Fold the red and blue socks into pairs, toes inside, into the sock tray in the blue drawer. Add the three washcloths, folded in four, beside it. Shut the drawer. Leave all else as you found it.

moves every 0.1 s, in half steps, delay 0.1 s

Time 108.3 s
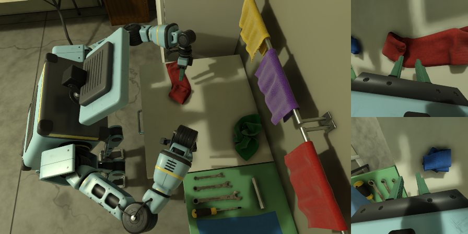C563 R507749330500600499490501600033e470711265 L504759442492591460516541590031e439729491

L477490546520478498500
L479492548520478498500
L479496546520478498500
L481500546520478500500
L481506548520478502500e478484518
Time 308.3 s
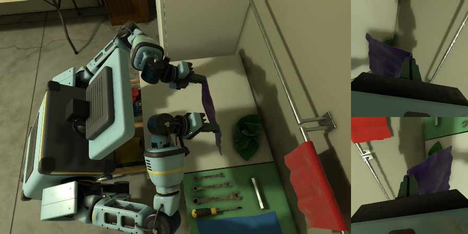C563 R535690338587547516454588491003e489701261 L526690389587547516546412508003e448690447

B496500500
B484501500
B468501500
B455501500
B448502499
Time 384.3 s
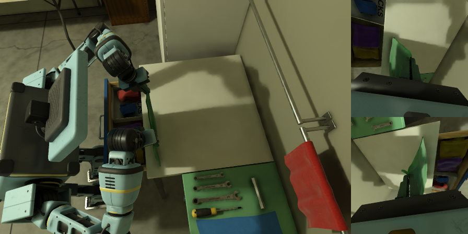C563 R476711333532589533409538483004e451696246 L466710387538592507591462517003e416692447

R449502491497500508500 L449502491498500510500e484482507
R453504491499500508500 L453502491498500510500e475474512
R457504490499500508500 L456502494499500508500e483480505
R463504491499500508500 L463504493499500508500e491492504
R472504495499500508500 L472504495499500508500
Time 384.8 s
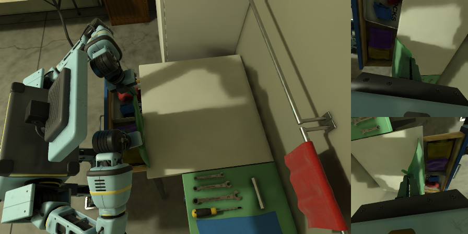C563 R464712331526591531407533483004e450695244 L454711385532595506593468518003e412688449

R480506496499500508500 L480506496499500508500
R488510498 L488510498
R494516499 L494516499
R496524499 L494524499
R496528499e499508492 L496528499
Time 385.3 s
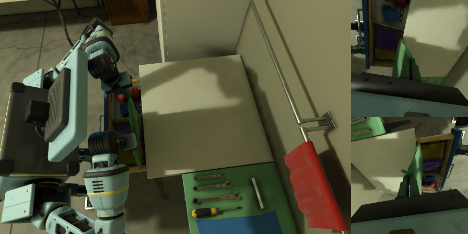C563 R458714330522593531405528483004e450695243 L448713384527596505595473518003e412689450

R496528499 L496528499
R496524499500498500500 L498526500
R500520500 L500522500500500500500
R504516501500500498500 L504516501500500498500
R512514502501500496500 L512510502501500496500
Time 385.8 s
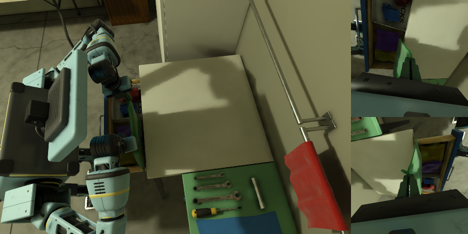C563 R457721330521593531406528482004e450698241 L447720384527596505595473518003e412692451

R518510503501500494500 L518508503501500496500
R526506505501500494500 L524508504501500494500
R530504505501500494500 L530506505501500494500
R531502506501500492500 L533502506501500492500
R533502506502500488500 L535502506502500488500
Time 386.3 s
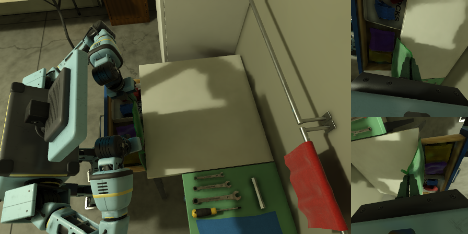C563 R462723331526591531407532482004e451700241 L453722385531595506593468518003e413694452

R537500507502500488500 L535500506502500488500
R541500508502500488500e500500500 L539500507502500488500
R543500508503500486500 L543500508502500488500e500500500
R545498508503500486500 L545500508503500486500
R545498508502500488500 L543498508503500486500
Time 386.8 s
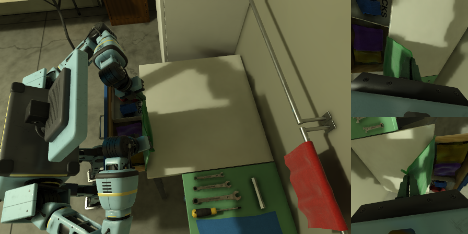C563 R473724332536587533411543483004e451701241 L463723387541591508589459517003e414695451

R543500510502500488500 L543500508503500486500
R541500509503500486500 L543500508503500486500
R541502508503500486500 L541502508503500486500
R541504508503500486500 L541504508503500486500
R541506508503500486500 L541506508503500486500
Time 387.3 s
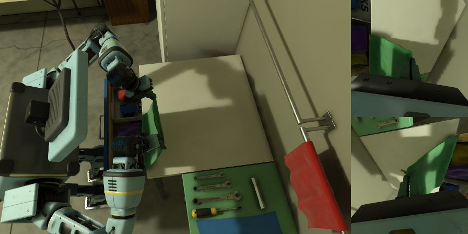C563 R483724335544583535416552484004e453704243 L473723389550586509584449516003e415697451

R541508508503500486500 L539508507503502486500
R539510507504500489500 L539510507503502486500
R537510507504500489500e502508500 L539510507503500486500
R537510507503502486500e502504502 L537512507502500488500
R535512506502500488500 L533512506502500490500
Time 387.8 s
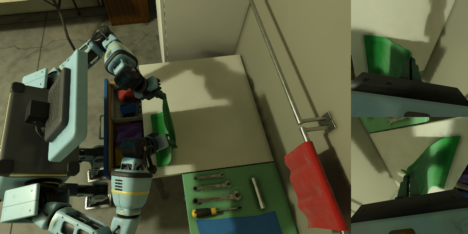C563 R495726337554575537423562486004e454707243 L485725391561578511577438514003e416701451

R531514508501500492500 L533514506501500492500
R530514505 L531512506501500494500
R530518505501500496500 L530518505501500494500
R530518505501500494500 L528520505
R528520505501500494500 L528520505501500496500
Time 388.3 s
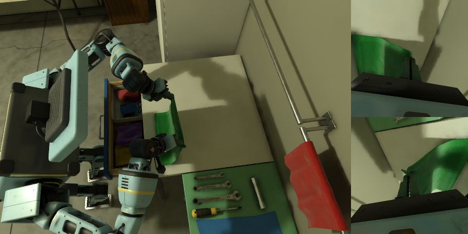C563 R503729338559572537427567486004e455710245 L493728393565575512573433513003e418704450

R526522505501500496500 L526520505501500494500
R526522505501500496500 L526522505501500494500
R520518504501500496500 L520518504
R512512502501500496500 L512514502500500498500
R506506501 L506506501
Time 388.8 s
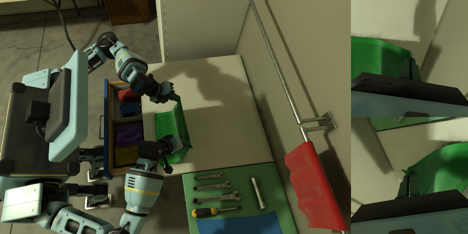C563 R511736340562569538430570487004e456714246 L501735394568572513571430513003e420708449

L502500500500500498500
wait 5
L500500500
hold
hold
R500506500 L500508500
R500512500 L500516500500500498500
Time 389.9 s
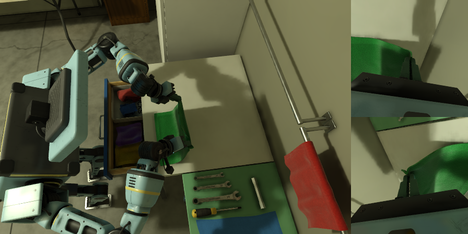C563 R512736340563568538431571487004e456714246 L502735394569571513570430513003e420709449

R500520498 L500522498
R500524498 L500526498
R500524498 L498528498
R498520500500500502500 L498524500
R496518499 L496518499
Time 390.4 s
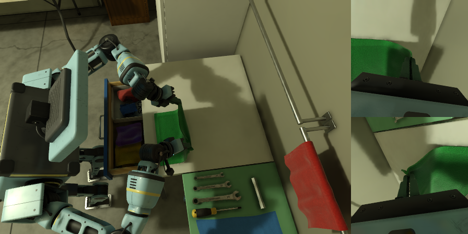C563 R512741339563568538431571487004e456717245 L502741394569571513570429513003e420712450

R492516499e497500493 L492516499
R485512495 L484514497
R474508495 L476510496
R469510494 L470510495
R469510494 L469510494
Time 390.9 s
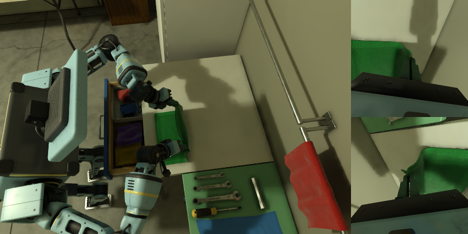C563 R507746339562569538430570487004e456718244 L497746393570571513569429513003e420714451

R470512495 L470512495
R474516495 L472514495
R477518494 L474518495e495504507
R478520496 L476520496e495502507
R478520496500498500500 L478520496
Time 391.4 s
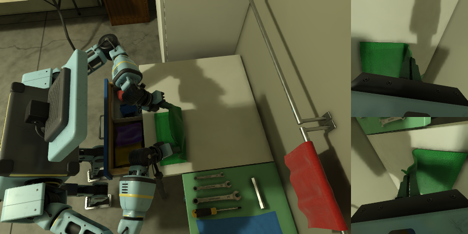C563 R500749337562569538430570487004e455720241 L490750391569571513570429513003e418715453

R480522496 L478522496500498500500
R480524496 L478524496
R480526496 L480524496
R482524497 L482524497
R484524497e497506493 L482526497
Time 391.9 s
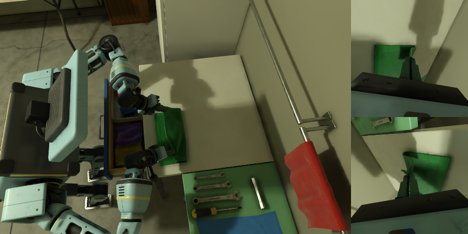C563 R495756336562569538430570486004e454723239 L484756390569571514569429513003e417717454

R484526497 L484526497
R484526497 L486526497
R484528497 L486528497
R488526498 L488528498
R490524498 L490524498
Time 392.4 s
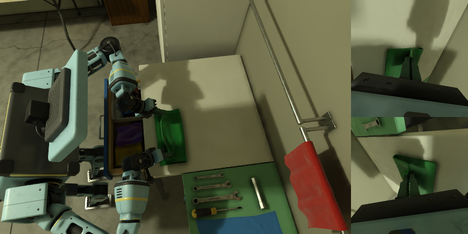C563 R491763336562569538430570486004e453726237 L480763390569571514570429513003e417721455

R494516499 L494516499
R496508499 L498508500
L500502500498500498500
hold
hold
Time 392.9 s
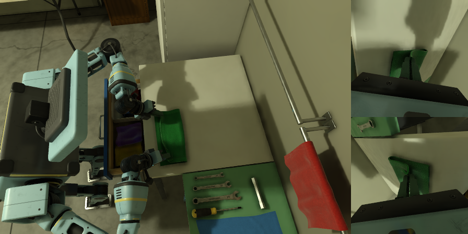C563 R489766335562569538430570486004e453729237 L479766389570570513569429514003e417724455

R496502499 L492502499
R490504498 L482504497
R488504498 L478504496
R490504498500500500512 L482502497500500500513e500494498
R494500499 L490500498
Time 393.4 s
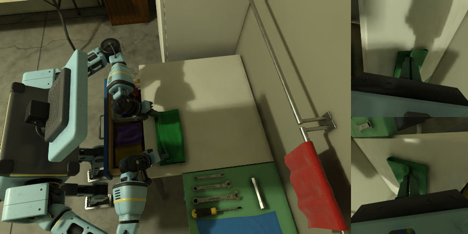C563 R488766335562569538430570486004e453729237 L476767389570570513569429514004e417724456

R500496500 L498498500
L502496500
R502496500 L504494501
hold
R500498500 L500498500
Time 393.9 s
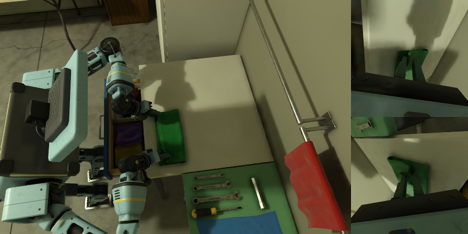C563 R487766335562569538430570486016e453729237 L476766389570570513569429514016e416723456

R494498499 L492498499
R486494497 L486494497
R480490496 L482490497
R478486496 L478486496
R478480496 L476482496
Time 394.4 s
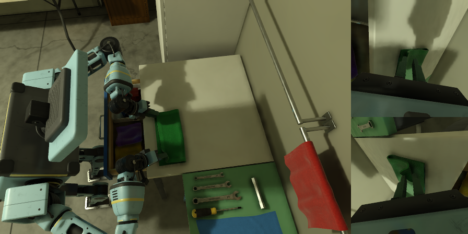C563 R484764334562569538430570486016e453728236 L472764388570570513569429514016e416722456

R478474496e499480496 L478474496
R480466496e499474494 L482466497
R484464497 L486464497
R492476499 L492478499
L498492500
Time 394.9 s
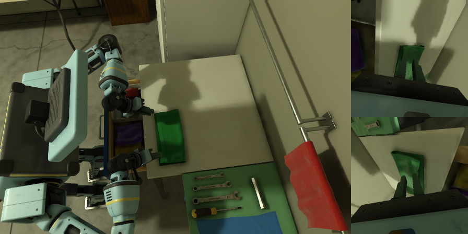C563 R479756333562568538430571486016e452723236 L468756387570570513569429514016e416718456

hold
L500500500
L500500500500500500534
R501498492 L504498499499494504500
R503496482 L509494497497488508500
R505494470500502500500 L514490492494482509500
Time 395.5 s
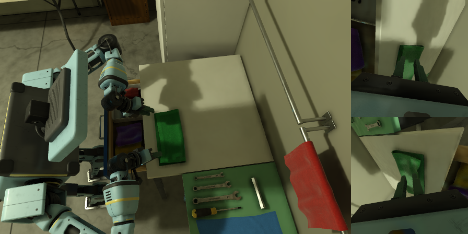C563 R479756333562569538430570486016e452723235 L468756387569571514569430515031e416718455

R506492465498504500500 L516490491494476511500
R505492462 L518490489494474513500
R505492462498502500500 L518490489493474515500e524484468
R505492462496502497500 L516492491491474515500e521476465
R505490462 L516492489492474513500e519470465
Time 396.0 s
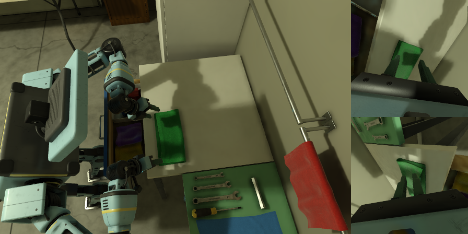C563 R481754324563569536430570487016e447722227 L472753385556579523572439534050e423715447

R505492462498504500500 L516496489494474513500e519476465
R505490462498504500500 L516494489494474513500e516474466
R504490464496502499500 L516496489491474515500
R503492464498502500500 L515498486491474515500e510468465
R504490464498504500500 L515500486492474513500e508460465
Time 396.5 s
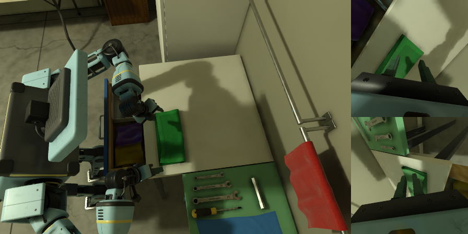C563 R482751314564569533431571487016e441721219 L476752382539587528568452555050e428709438

R505490462498504500514 L515496486492474511536e510474465
R504492464498502500500 L513500486492474511500
R502492466498502500500 L513502486490474510500
R502490466498502500500 L515502484489474506500
R502490466498502500500 L515504484487472504500
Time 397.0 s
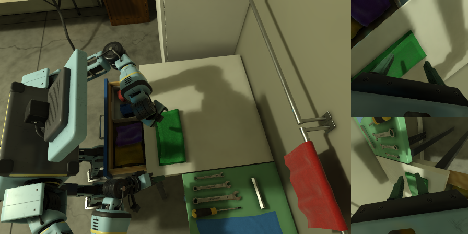C563 R483749304566569530431571487030e434720212 L480752378522593528556464574085e431704430

R502490468496502499500 L515504482487472502500
R502490468 L515504482487472502500
R502490466498502500500 L514506480487474504500
R500492465498504500500 L514508480487474504500
R500490467 L516508481487472502500
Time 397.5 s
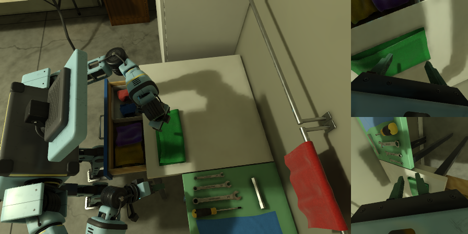C563 R483746296566570528431571487030e426720206 L484753374513597523538474589086e433707424

R502490468498502500500 L516508481487472502500
R502490468498502500500 L514510480487472504500
R500490467498502500500 L514510480487474504500
R498490469498502500500 L514512480487474504500
R499490469498502500500 L514512480487472502500e504506487
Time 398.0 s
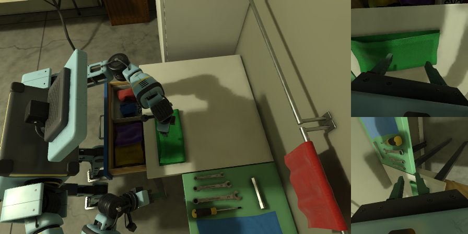C563 R484744287567570525431571487030e419720202 L488755368505599513514486598086e436711419

R499490469498502500500 L514514478487472502500
R499490471498502500500 L512514480489474502500
R498492477498502500500 L509512483491480503500
R499494484 L506508489493486503500
L505504495496492501500
